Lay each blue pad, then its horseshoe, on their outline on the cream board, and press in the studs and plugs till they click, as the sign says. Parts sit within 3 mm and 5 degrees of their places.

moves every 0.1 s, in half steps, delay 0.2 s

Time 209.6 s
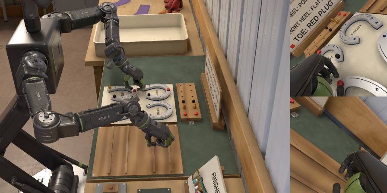C533 R506752559500600500600500503013t518527606i518567608m506544574r490540566l479539559e412700524 L479759674500600500403500525009t518470606i518436608m506456567r490459559l479460553e443689754

Lr500501505
hold
Lm500500501l501500502
Lt500495500i500505500
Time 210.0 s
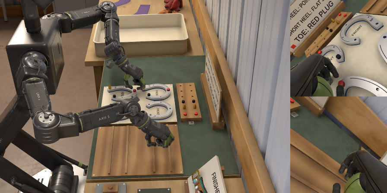C533 R506752559500600500600500503013t518527606i518567608m506544574r490540566l479539559e412700524 L479758674500600500403500525009t517470606i518436608m506456573r490460565l478461558e443689754

hold
Li500505500
Li500505500
Lt500499500i501505500
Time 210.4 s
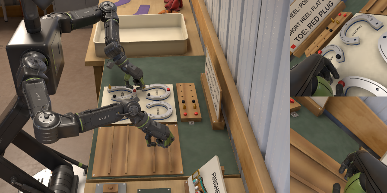C533 R506752559500600500600500503013t518527606i518567608m506544574r490540566l479539559e412700524 L479758674500600500403500525002t517465606i518440608m506456574r490460566l479461560e443689754

Lt500503500i501505500
Lt500504500i501505500
Lt500498499i500503498
Lt502487494i502509493m500500498r500499498l500499498
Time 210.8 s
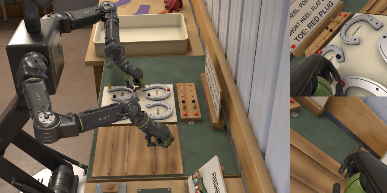C533 R506752559500600500600500503013t518527606i518567608m506544574r490540566l479539559e412700524 L479758674500600500403500525001t517467606i519446608m506456574r490460566l479461560e443689754

Lt500496500i500502500m500500501r500499500l500499500
Lt500498502m500500501
Lt500499502r500500501l500500501
L498502502t500496500
L500510504i500501499
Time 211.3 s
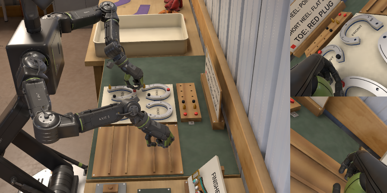C533 R506752559500600500600500503013t518527606i518567608m506544574r490540566l479539559e412700524 L479758674500600500403500525000t518462606i519449608m506457574r490459566l479460560e443689754

L500518504t500495497i501506497m500500497r500500497l500500497
L500522504t501494496i501507496
L498528504t503484490i504515490m500500497r500500497
L496532504t504475482i505522482m500500497r500500497l501499498
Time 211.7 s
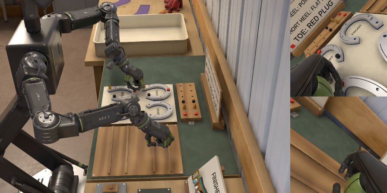C533 R506752559500600500600500503013t518527606i518567608m506544574r490540566l479539559e413700524 L479760674501600499403501525000t517460605i519449607m507456572r490459564l479460558e443690754

L496534504t505474482i506522482m500500497l501499498
Lm500500497r500500497l501499498
L497524506m500500497r499500497l500500498
L497506506m500500497l500500498
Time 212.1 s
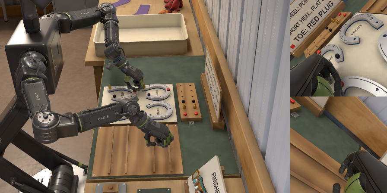C533 R505752559501600500600499503013t518527606i518567608m506544574r490540566l479539559e413700524 L479760674501600499403502525000t517460604i520450605m507456569r491459561l479460555e443691754

L497486506m500500497r500499497l500500498
L498468504m500500497l500499498e500474504
L496462502500500498500t505474480i506523480m500499498r500499498
L494476501t505476481i506521481m500499498r499499499l500499499
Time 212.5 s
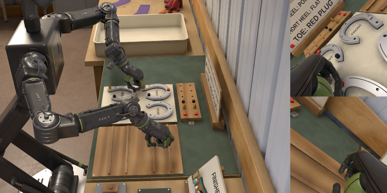C533 R506753559500600500600500503013t518527606i518567608m506544574r490540566l479539559e413700524 L480758674499600500403500525000t517459606i519450607m507456565r490459558l479459553e442688755

Lt504478484i505519484m500499499r499499499
Lt504480485i504518485m500500501r500499500
Ll500501500
Lt504479484i504519484r500500501
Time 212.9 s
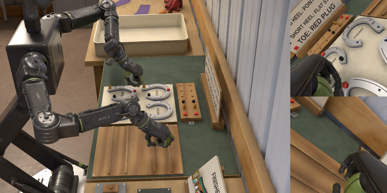C533 R506752559500600500600500503013t518527606i518567608m506544574r490540566l479539559e412700524 L479754674500600500403500525000t517459606i519450607m507455563r490458556l478458551e442687755

Li504519484m500500499r500499500
Lt504483487i504516487m500500497r500499498l500499498
Lt503487490i503512490
R499498506t499499500i499501499 L499498506t502489491i503510492
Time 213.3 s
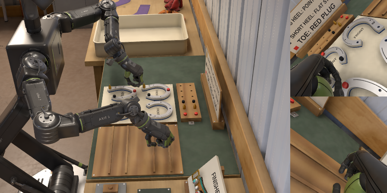C533 R506752559500600500600500503013t518527606i518567608m506544574r490540566l479539559e412700524 L479754674500600500403500525000t517459606i520450607m507455563r490457556l478459551e442687755

R508494523500504500500 L506492523500498500500t502495495i502503496m500500502r500501501l501501501
R518492546500506500500 L514488546500496500500t501507499i500490500m500501507r500501503l501502504
R529490575500510500500i500501500 L521488572500492500500t500516502i498482502m500502509r500502506l501502506
R537494592500512500500 L525494591498490500500t499517503i498482502m499500506r500502509e447488553
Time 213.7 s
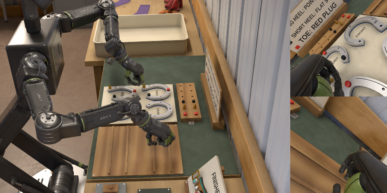C533 R508752563500600500600500500014t517526606i517568607m506544574r490540566l479539559e416702526 L481753679500600500403500524000t518460604i521448606m507456564r490458556l478459551e439686758

R542496601500512498500 L528496601498490500500t499510501i498490501m499500506l500501503
R542496601498514498500 L528498603500490500500i499498500l500500502
R540498600500514500500 L528498601500490500500t500499499m500500503r500500502
R542496603500514500500e576514582 L530498603500488500500t500499500l500500502
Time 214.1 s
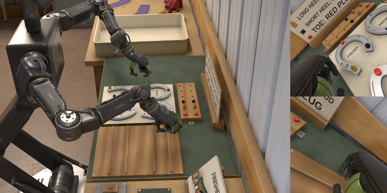C533 R517751584500600500600500491015t517526606i517568607m506544574r490540566l479539559e432707538 L487753700500600500401500516017t517475606i518431608m506457573r490460565l478461556e427684770

R542498601500514500500e572506587 L530498603500488498500t500499500
R542496603500514498500e565504593 L530498603500490498500i499501500l500500502
R541498598500514498500e559502598 L530498601500490500500t500499500l501500501
R537504592500512500500 L530498601500488500500i500501500l501500501
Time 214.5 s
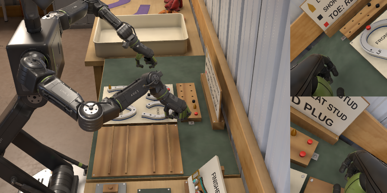C533 R527751606500600500598500480015t517526606i517568607m506544574r490540566l479539559e448709556 L494753723500600499400500508015t517474606i518432608m506457574r490460566l478461559e415685777

R531516575500510498500 L529496597500488498500t500499500i500501500
R523530556500508498500 L527498593502490498500
R511538527 L521500574502492500500e494496501
R501538506 L515502552500494500500
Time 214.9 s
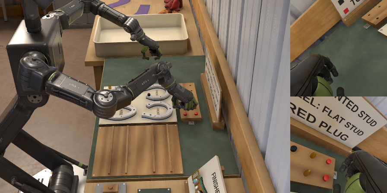C533 R534755624500600500596500472015t517526606i517568607m506544574r490540566l479539559e456711575 L501753745500600499400500500014t517473606i517433608m506457574r490460566l479461559e410685780

R496524496 L508500525
R498504496
hold
hold
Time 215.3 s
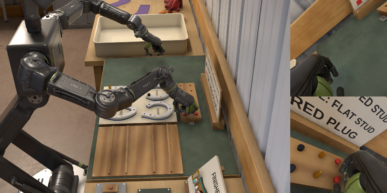C533 R535760625501600500596500472015t517526606i517568607m506544574r490540566l479539559e455713576 L503754752500600499400500497014t517473606i517433608m506457574r490460566l479461559e409685780

hold
hold
R498498496 L498496496
R499498494 L497496494
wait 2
